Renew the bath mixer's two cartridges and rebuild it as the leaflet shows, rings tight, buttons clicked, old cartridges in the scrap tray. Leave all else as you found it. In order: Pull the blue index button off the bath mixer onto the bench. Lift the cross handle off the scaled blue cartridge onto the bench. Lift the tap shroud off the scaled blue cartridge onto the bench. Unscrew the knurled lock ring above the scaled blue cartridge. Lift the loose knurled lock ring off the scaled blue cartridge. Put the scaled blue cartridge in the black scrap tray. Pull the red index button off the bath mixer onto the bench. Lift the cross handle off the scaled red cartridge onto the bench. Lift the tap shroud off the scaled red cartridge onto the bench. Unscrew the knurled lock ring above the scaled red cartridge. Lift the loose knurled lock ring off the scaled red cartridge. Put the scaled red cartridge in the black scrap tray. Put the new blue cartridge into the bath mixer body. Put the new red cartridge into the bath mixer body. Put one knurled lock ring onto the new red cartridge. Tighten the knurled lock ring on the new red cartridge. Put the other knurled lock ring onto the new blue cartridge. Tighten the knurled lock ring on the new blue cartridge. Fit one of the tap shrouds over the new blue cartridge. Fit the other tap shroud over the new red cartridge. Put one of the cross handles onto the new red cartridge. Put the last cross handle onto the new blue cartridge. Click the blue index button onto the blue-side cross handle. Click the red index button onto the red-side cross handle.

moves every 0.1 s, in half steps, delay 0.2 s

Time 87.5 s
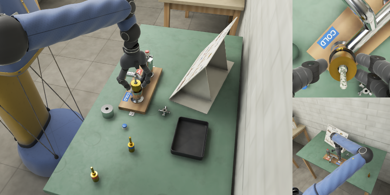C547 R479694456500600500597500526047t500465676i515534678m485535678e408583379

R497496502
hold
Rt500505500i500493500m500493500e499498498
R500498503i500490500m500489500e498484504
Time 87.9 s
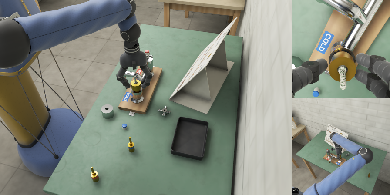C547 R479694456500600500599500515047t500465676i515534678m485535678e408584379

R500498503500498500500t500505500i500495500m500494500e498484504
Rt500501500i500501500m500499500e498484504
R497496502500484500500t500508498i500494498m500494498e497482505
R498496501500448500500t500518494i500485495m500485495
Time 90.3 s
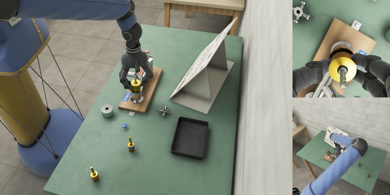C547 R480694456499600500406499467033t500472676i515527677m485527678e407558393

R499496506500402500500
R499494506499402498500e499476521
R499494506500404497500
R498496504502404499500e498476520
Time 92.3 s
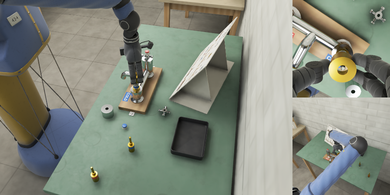C547 R479678456501600500506500400033t500472676i515527677m485527678e400554389

R515478465500566503500
R523514446500572500500e498518484
R527538435500582500500e502528480
R527548435500588500500e509548473
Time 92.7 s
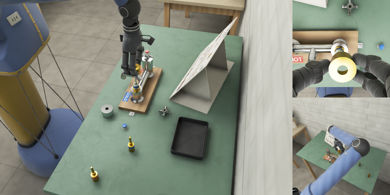C547 R482670451500600500452500412033t500472676i515527677m485527678e398555386

R524554437500588500500e510558471
R524556440499588498500e510562471
R524558440499590498500e510560474
R524560443499590498500
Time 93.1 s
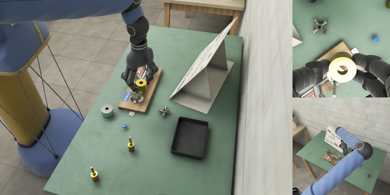C547 R488682436499600501408500462033t500472676i515527677m485527678e400566380

R522562444499590498500
R522564444499590498500
R522564447499590498500e512564483
R518564455499586498500e513560487
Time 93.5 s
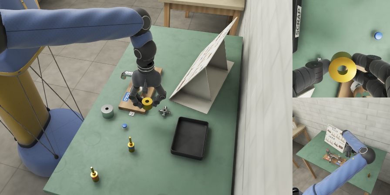C547 R494696423500600501405500530033t500472676i515527677m485527678e402580375

R516562462499578498500e511560488
R510552474500562500500e509550493
R504538486499542498500
R500526497499522498500
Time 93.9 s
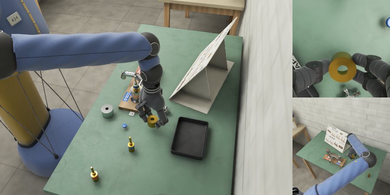C547 R498711413499600500441499580033t500472676i515527677m485527678e404591373

R497520502
R498508504
hold
hold
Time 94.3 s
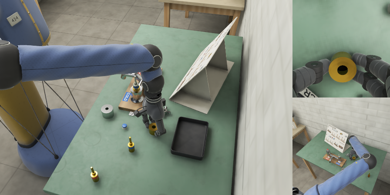C547 R499718411500600500453500588033t500472676i515527677m485527678e404595372

hold
R498500501t500513496i500490497m500489497
R498498501500498500500t500501500i500499500m500499500
Rt500499500i500501500m500501500
R498496501499498498500t500498500i500502500m500502500
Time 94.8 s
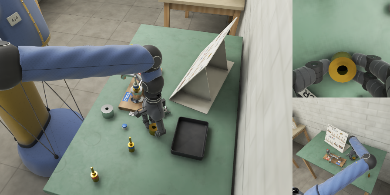C547 R499717411500600500453499588034t500471676i515528677m485527678e404595372

R500480503t500497500i500503500m500503500
R498458504t500497500i500503500m500504500
R496434508i500503500
R493420513t500498500i500503500m500503500e495462507
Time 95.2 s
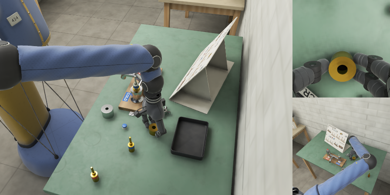C547 R499715411500600500452500588040t500468676i515531678m485531678e403593372

R485414535e495456509
R476414557t500498500e497442518
R471420569e498434527
R469424576e500444526
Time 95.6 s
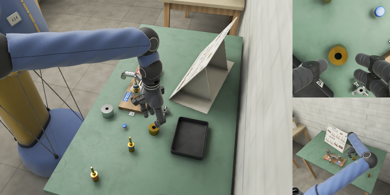C547 R497698417501600500452500588046t500465676i515534678m485534678e401581373

R467432577e500454523
R467436580501502502500e501440533
R464440587e503442536
R463446588e507464528
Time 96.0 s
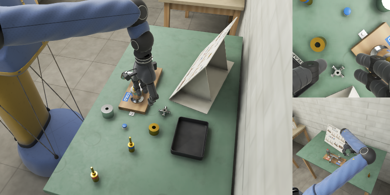C547 R490683433501600500452501588047t500464676i515534678m485534678e399567379

R465466584e513482523
R469494573e518496519
R480530549e520516509
R489562522
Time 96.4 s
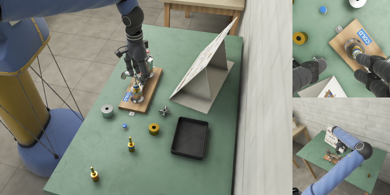C547 R482674451501600499452501588047t500464676i515534678m485534678e401561385

R495574507
R498568504
R497550502
R497532502
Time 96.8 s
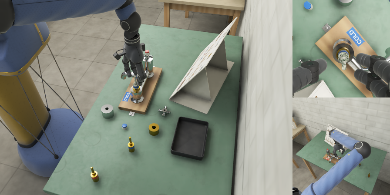C547 R480687455500600500452500588048t500464676i515534678m485534678e406569384

R498514504
hold
hold
hold
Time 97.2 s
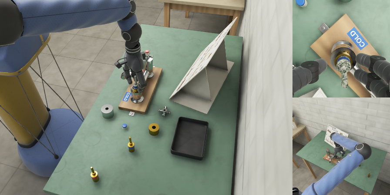C547 R480694456500600500452500588048t500464676i515534678m485534678e407572384

Rt500507500i500492500m500491500
Rt500511500i500488500m500488500
Rt500511500i500488500m500488500
Rt500511500i500489500m500489500
Rt500504500i500495500m500495500
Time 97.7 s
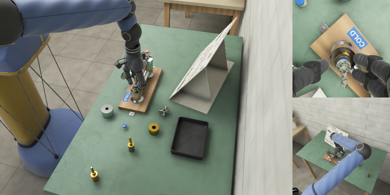C547 R480694456500600500452500588031t500472676i515526678m485525678e407572384

Rt500504501i500495500m500496500
Rt500503499i500497499m500497499
Rt500509496i500492497m500492497
Rt500511495i500490496m500491496
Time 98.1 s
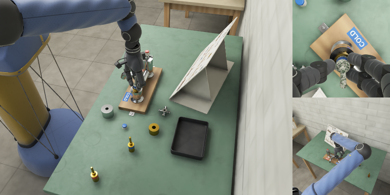C547 R480694456500600500452500588017t500479677i515519678m485518678e407572384

Rt500511496i500489496m500491497
R498494501t500512495i500487495m500490496
R498490501t500515494i500484494m500488495
R498480501t500514495i500486495m500489496e497490502
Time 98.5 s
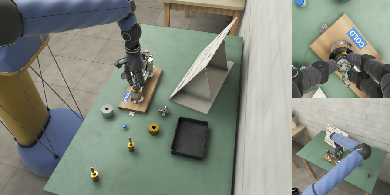C547 R480694456500600500452500588013t500482675i515519678m485516677e407572384

R498468501t500512495i500487495m500491497e492482503
R503456500t500513495m500490497e491480502
R508450494e491480502
R523460481t500514494i500486495m500489496e495488504
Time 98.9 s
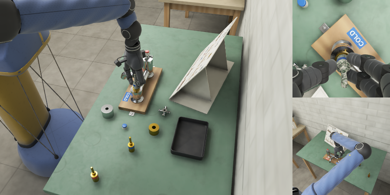C547 R480689455500600500452500588012t500482675i515518678m485515677e405568384

R547484463t500516493i500485494m500488495e507504505
R563502447e516514508
R569512440t500515493m500489495e520518509
R571518438e523520513
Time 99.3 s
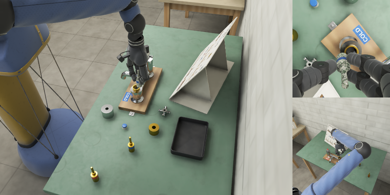C547 R488683449500600500452500588012t500482675i515518678m485515677e406567385

R569518440m500489496
R569520440
R571520441t500516493i500484494m500488496
R572524440
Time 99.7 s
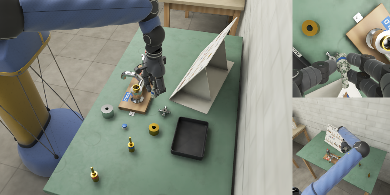C547 R504688435499600501452499588012t500482675i515518678m485515677e411571388

R572524440e542530533
R569524440e544528539
R571522441
R568524441
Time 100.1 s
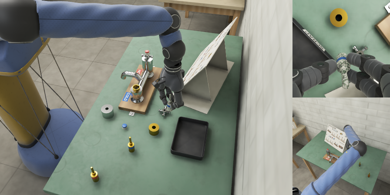C547 R521694421499600501452499588012t500482675i515518678m485515677e419577395

R564524446
R552520456t500515494i500485494m500489495
R538512470
R520504484
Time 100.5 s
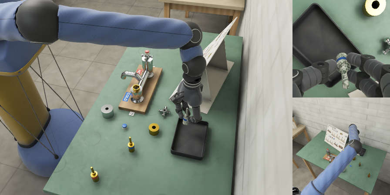C547 R536699408499600501452499588012t500482675i515518678m485515677e429586404

hold
R498496501
hold
hold
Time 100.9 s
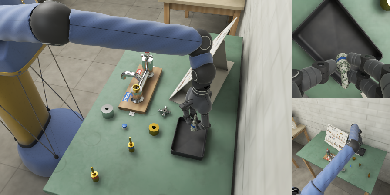C547 R540701404500600501452500588012t500482675i515518678m485515677e431587406

R500514503501500502500
R500530503504500505500
R500540503
R500540503501500502500
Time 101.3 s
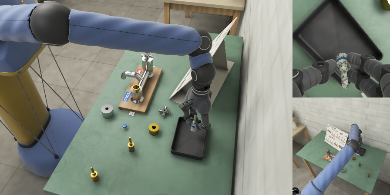C547 R540703404499600501452498588012t500482675i515518678m485515677e432591408

R497530502e516544510
R497516502e513540507
R497506502
hold
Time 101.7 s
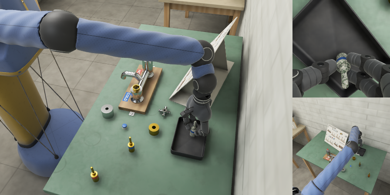C547 R540711404497600503452496588012t500482675i515518678m485515677e434597408

hold
R496504501498502501500t500512495i500488495m500492497
Rt500504499i500496499m500497499
R497502502500502500500t500499500i500501500m500501500
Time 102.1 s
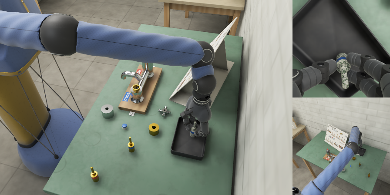C547 R540712404498600503452497588012t500482675i515518677m485515677e434597408

R497500502t500498500i500502500m500502500
R496484501498502497500t500497500i500503500m500503500
R495460504493502495500t500496500i500504500m500504500
R495430504t500492500i500506500m500509500
